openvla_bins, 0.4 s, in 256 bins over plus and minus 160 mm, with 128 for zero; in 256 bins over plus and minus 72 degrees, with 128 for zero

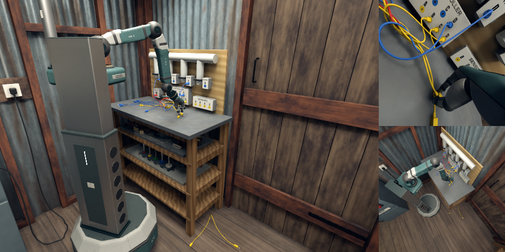R -65 -100 1536, 13 96 25, 67 -27 70, 2, tips 16 33 124, 16 57 126, 6 43 69. Base. Camera 1325, 1 -93 -35

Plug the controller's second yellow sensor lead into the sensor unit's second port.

137 129 125 117 114 106 0 128 128 128 128 128 128 128 128 128 128 128 128
